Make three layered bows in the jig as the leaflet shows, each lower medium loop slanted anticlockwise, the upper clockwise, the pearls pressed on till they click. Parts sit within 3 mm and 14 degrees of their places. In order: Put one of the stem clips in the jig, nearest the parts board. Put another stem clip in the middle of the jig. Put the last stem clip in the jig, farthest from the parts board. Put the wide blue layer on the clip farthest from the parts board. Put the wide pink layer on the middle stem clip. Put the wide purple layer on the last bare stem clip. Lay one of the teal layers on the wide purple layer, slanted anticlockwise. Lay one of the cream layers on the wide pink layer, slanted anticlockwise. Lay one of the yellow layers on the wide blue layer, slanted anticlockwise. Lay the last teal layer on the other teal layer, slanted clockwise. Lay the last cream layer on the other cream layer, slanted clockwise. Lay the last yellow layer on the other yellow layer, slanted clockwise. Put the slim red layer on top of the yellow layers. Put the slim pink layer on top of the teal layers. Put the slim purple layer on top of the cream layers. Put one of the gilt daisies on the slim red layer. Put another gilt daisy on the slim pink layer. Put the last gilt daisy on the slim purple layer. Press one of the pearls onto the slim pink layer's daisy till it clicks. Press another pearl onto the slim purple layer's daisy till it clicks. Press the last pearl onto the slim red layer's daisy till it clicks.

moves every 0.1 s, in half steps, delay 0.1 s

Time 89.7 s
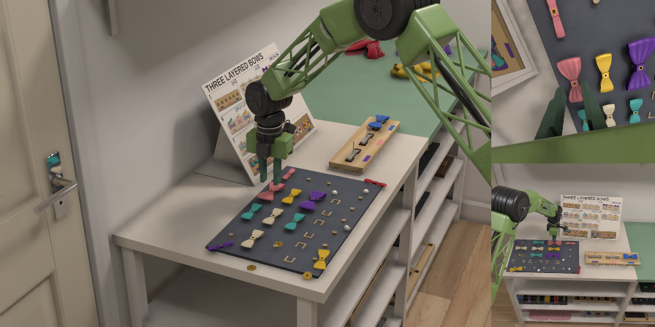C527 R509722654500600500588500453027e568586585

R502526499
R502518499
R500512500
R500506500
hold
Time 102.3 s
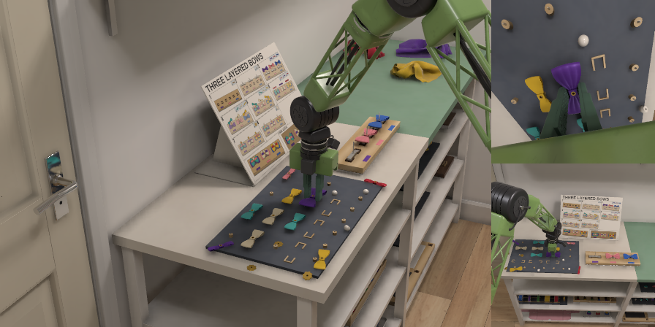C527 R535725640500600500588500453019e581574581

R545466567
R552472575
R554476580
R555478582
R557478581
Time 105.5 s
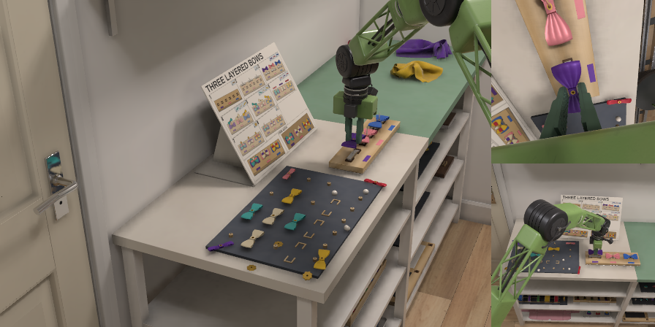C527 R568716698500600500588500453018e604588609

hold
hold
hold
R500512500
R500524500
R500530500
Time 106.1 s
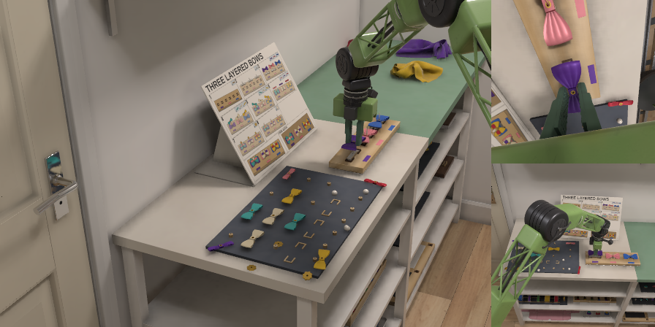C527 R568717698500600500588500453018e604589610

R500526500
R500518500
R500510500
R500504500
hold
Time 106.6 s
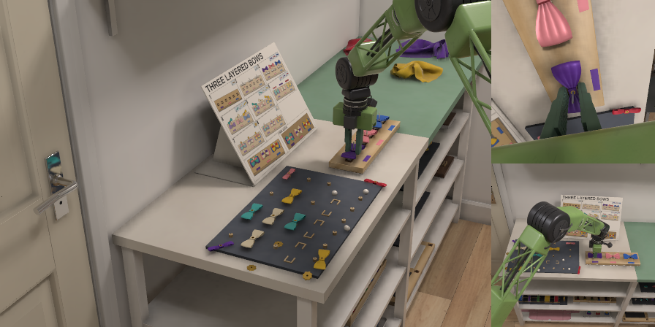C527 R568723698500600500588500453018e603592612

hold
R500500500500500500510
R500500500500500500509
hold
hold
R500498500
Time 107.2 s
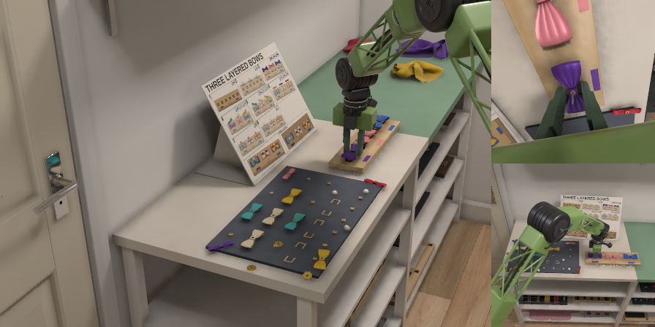C527 R568724698500600500588500453027e603592612

R500484500
R500466500
R499450498
R500446500
R500466500
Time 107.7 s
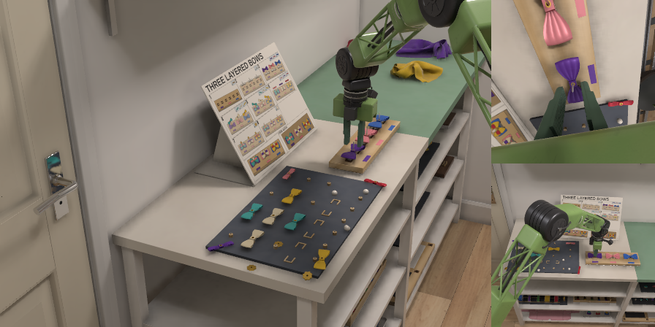C527 R568715698500600500588500453027e604589609

R500490500
hold
hold
hold
hold
R484502472500500500496
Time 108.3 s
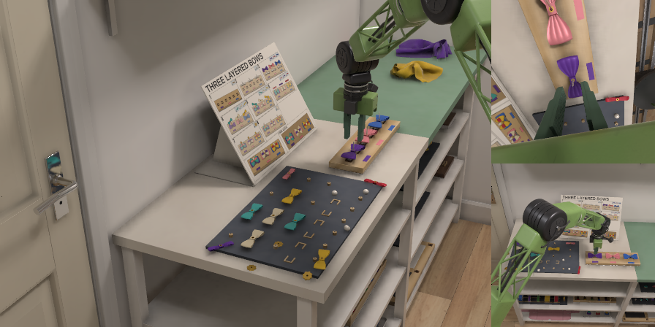C527 R568713698500600500588500453027e605587608

R468502442
R456500423
R453504416
R448506412
R449504409
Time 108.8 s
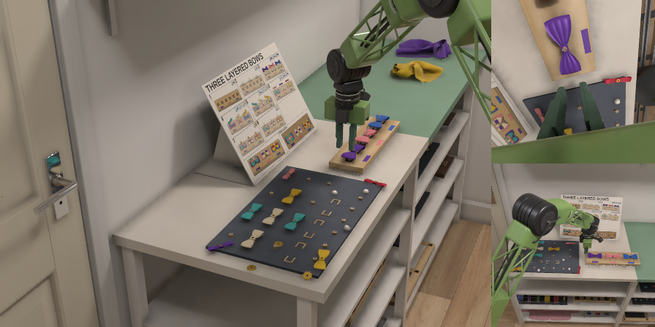C527 R559713683500600500588500453023e599580599

R450504411
R449504409
R450504411
R450504411
R449504409
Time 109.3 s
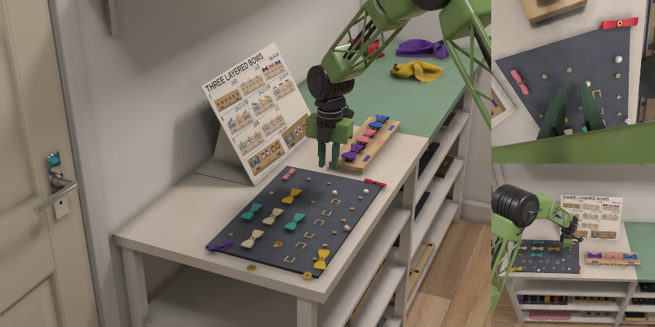C527 R545715658500600501588500453023e591573586

R449504409
R452504410
R451506413
R452508415
R455510422
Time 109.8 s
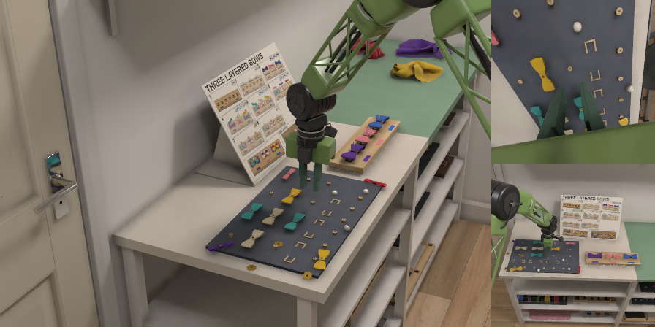C527 R531716633500600500588500453023e582568572

R464512438
R473514451
R482514469
R492516484
R497510495
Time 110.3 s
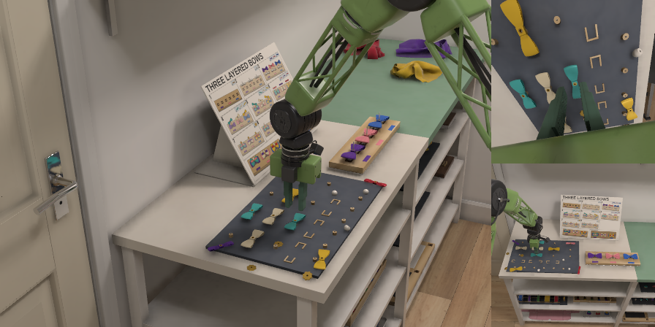C527 R522719617500600500588500453023e575567565

hold
hold
hold
hold
R501516497
R503532496
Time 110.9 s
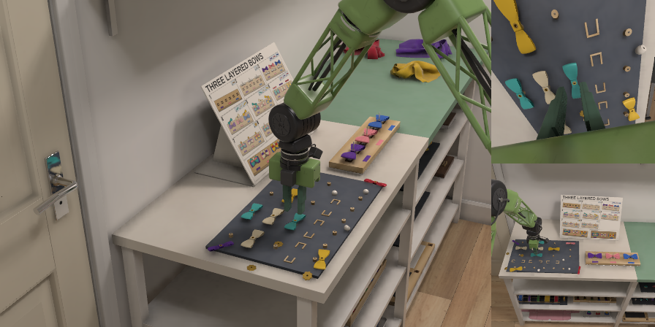C527 R522721616500600500588500453023e574568565

R502534499
R502526499
R500518500
R500510500
R500504500
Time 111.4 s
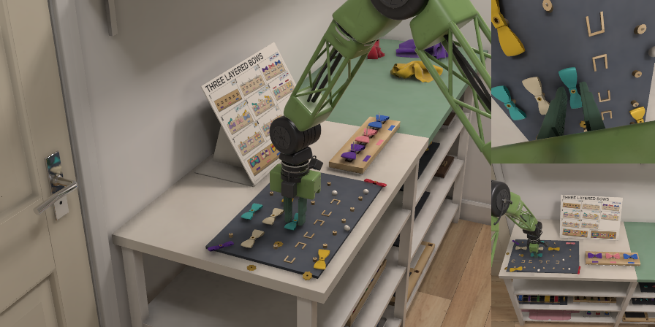C527 R522728616500600500588500453023e571572568

hold
hold
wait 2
R500500500500500500476
hold
hold
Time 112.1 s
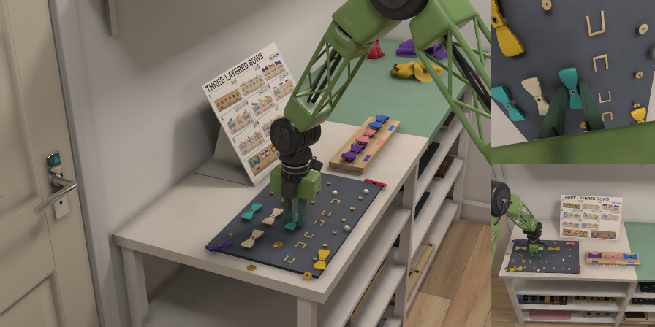C527 R522729616500600500588500453020e571572568

hold
hold
hold
R500488500
R503474505
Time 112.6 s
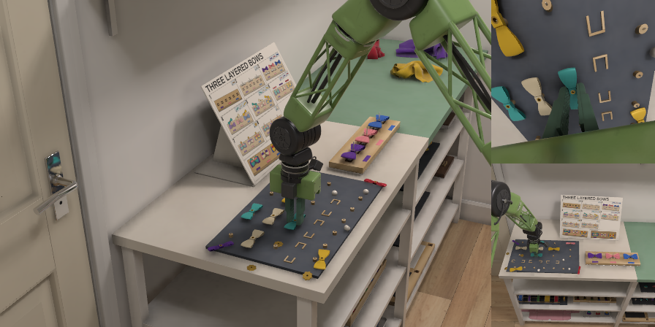C527 R522728616500600500588500453014e571572568

R519464528500494500500
R534466557500490500500
R546472577500490500500
R551478586500488500500
R553480590500486500500
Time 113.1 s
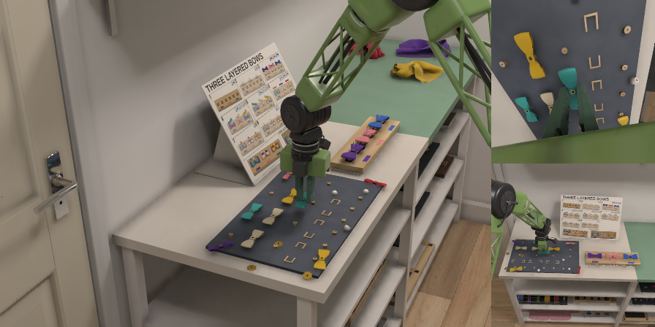C527 R530720629500600500592500460014e579569571

R553482590500488500500
R554484592502488499500
R555486591502486499500
R554484592500488500500
R554484592500488500500
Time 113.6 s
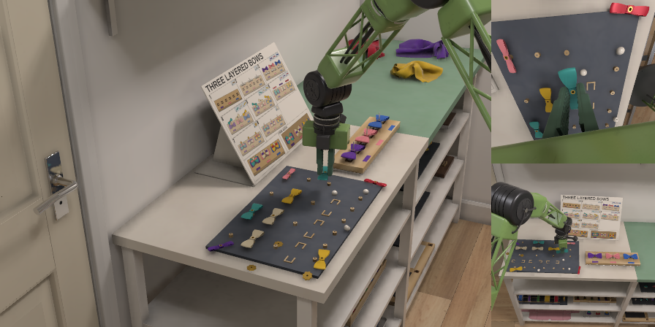C527 R545715654500600499596500472014e590572583

R553484590502488499500
R554486589502488499500
R554486589500486500500
R553486590500486500500
R551488586502488499500
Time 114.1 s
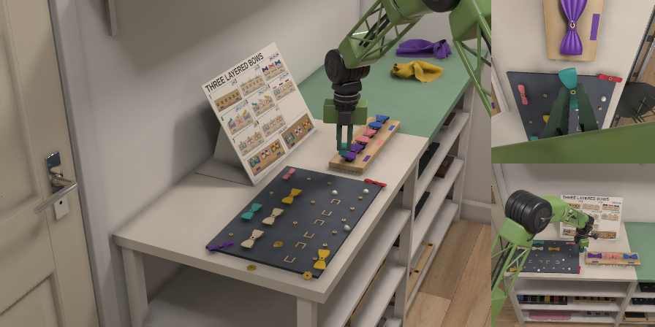C527 R560711680499600499599500484014e600577595

R548492581502490499500
R539498568502492499500
R532504553500492500500
R520506535
R510510520
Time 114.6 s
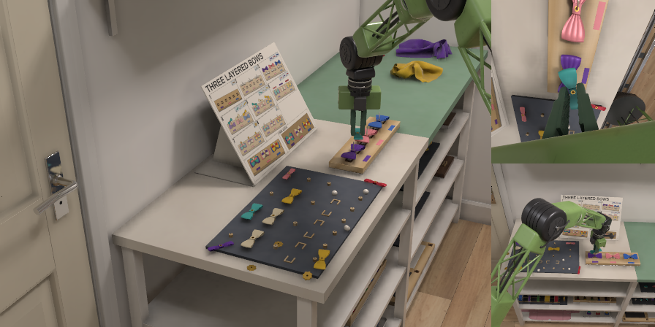C527 R571709698500600499600500493014e606585607

R504510507
hold
hold
hold
R500500500500498500500
hold
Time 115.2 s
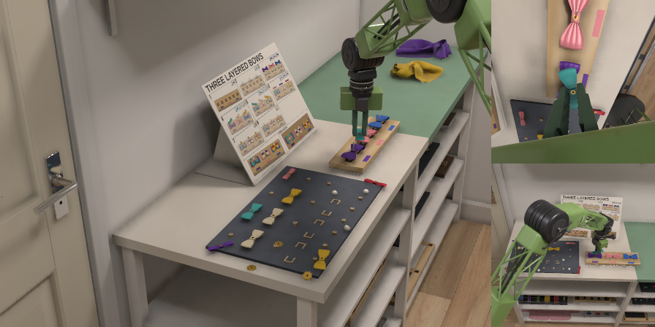C527 R572711700500600499600500493014e607586609

hold
R492502497
R484504495
R484506495
R487506496
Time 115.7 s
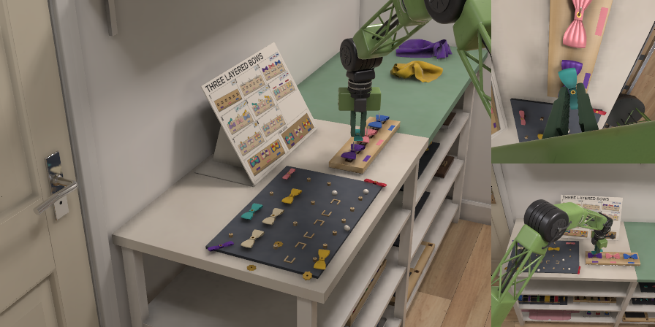C527 R570711699500600499600500494014e606587608

R491506496
R495508498
R497508499
R497512499
R500514500
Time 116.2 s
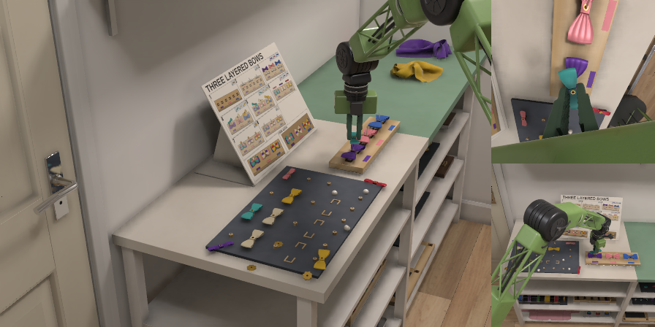C527 R568713699500600499600500493014e604588609

R500518500
R500512500
hold
hold
hold
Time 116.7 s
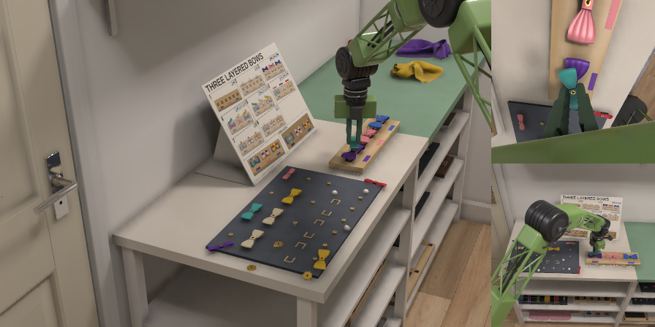C527 R568716698500600499600500493014e604589610

R500508500
R500516500
R500520500
R500518500
R500512500
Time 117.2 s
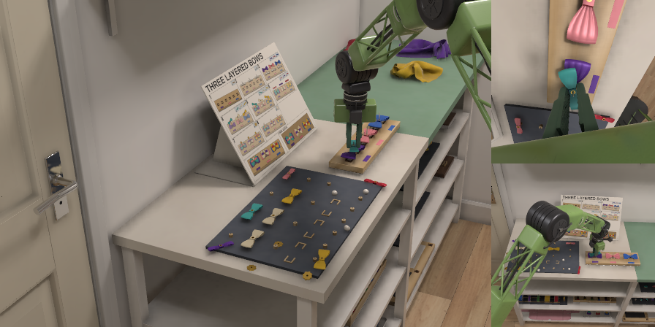C527 R568720698500600499600500493014e604590611

R500508500
hold
hold
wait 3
R500500500500500500510
R500500500500500500509
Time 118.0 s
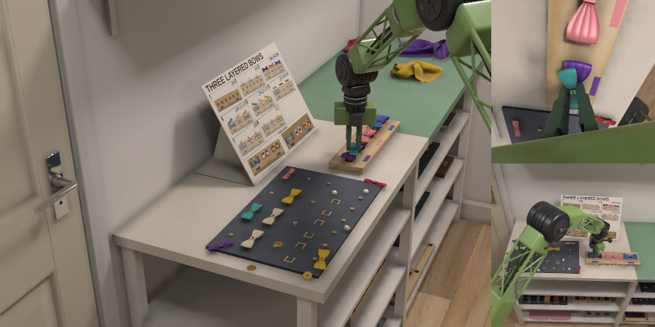C527 R568721698500600499600500493014e603591611

hold
hold
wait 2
R500488500
R500476500
R500464500
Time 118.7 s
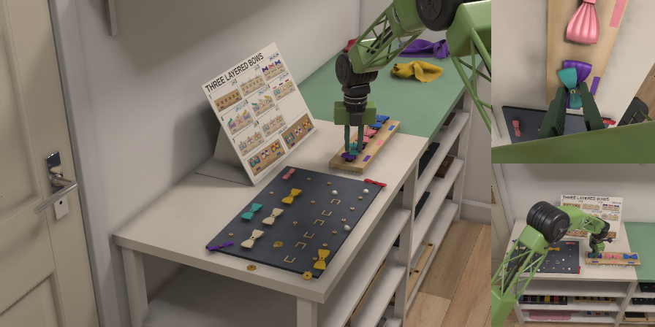C527 R568721698500600499600500493023e603591611

R495460496500502500500
R479464472500506500500
R458476445500508500500
R443490428500510500500
R439500421500512500500
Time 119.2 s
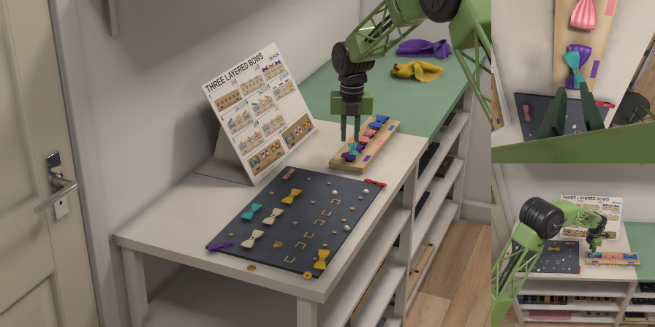C527 R563711692500600500599500490023e602584604

R436504418500514500500
R436504418500514500500
R436508418500514500500
R438508417498512501500
R436508418498512501500
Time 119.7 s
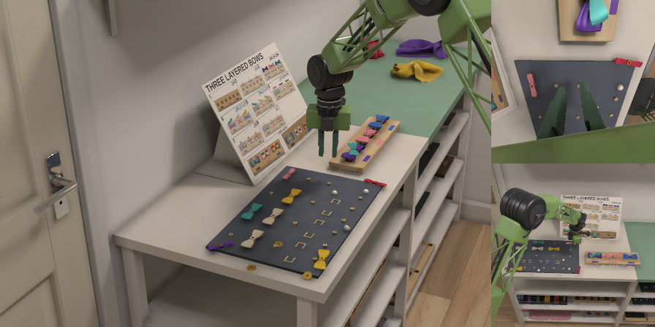C527 R546712670500600501597500477023e592577591

R436508418500514500500
R436506418500512500500
R436506418498512501500
R436510418498514501500
R437510420500514500500
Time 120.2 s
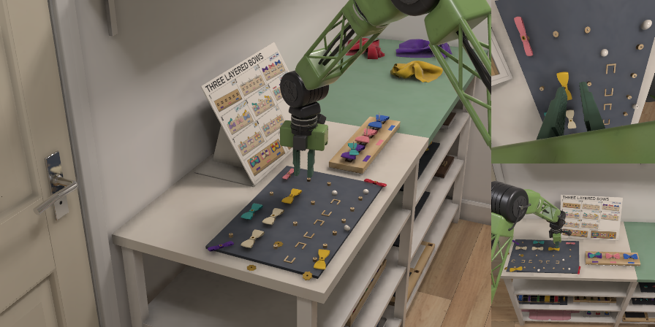C527 R528714647500600500594500465023e581574579

R440510423500512500500
R446514429498510501500
R455514442498508501500
R464516456500508500500
R478516471
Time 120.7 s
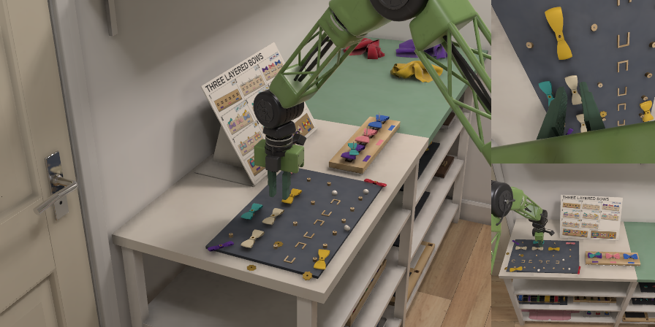C527 R512718627500600500589500455023e571573569

R488514486498502501500
R495510496
R499504498
hold
hold
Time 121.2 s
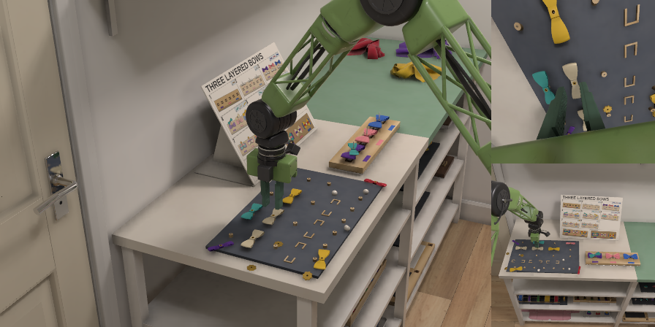C527 R509721623499600500588500453023e567574568

hold
R504516498
R505532497502498499500
R502534499
R500524500
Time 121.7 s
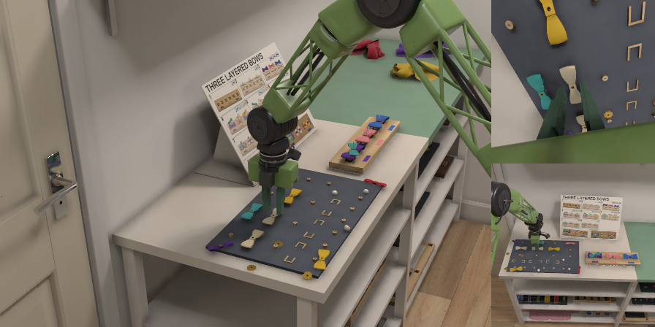C527 R510725622500600500589500454023e566576569

R500516500
R500510500
R500504500
R500502500
hold
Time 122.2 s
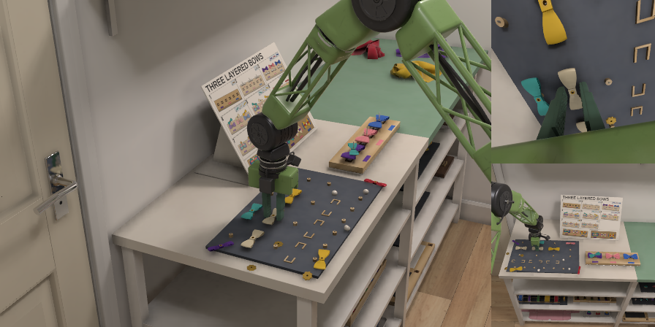C527 R510729622500600500589500454023e565578570

hold
R500500500500500500477
hold
hold
hold
hold
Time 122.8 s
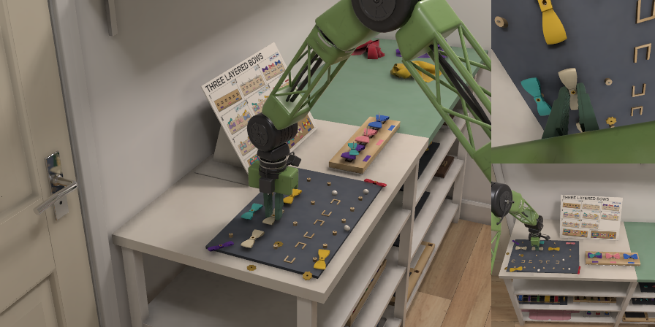C527 R510729622500600500589500454015e565578570

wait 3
R500488500
R503474505
R520466526500496500500
R537470551499494498500
R552474570500492500500
